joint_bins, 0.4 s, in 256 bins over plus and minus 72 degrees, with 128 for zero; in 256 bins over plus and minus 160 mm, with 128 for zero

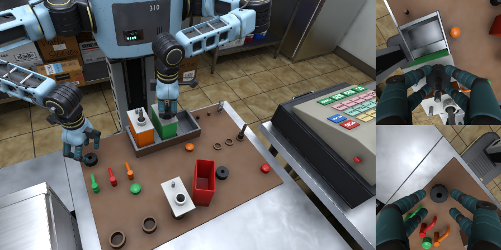R joints 84 80 -96 127 82 -80 -87, 369 -299 72, 0 1 -100, -70 71 0, 40, tips 19 -28 131, 19 28 131, -19 28 131, -19 -28 131. L joints 104 13 -99 102 -78 82 68, 380 -30 160, 0 0 -100, 94 -34 0, 18, tips 19 17 129, 19 -18 130, -19 -17 130, -19 17 130. Torso joints 690. Base. Camera 862 -257 703, -55 36 -75, 46 88 9

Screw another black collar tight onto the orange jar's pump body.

128 128 128 128 128 128 128 91 128 128 128 128 128 128 128 128 128 128 128 128 125 129 131 128 126 131 46 7 128 128 128 128 128 128 128 128 128 128 128 128 128 128 128 128
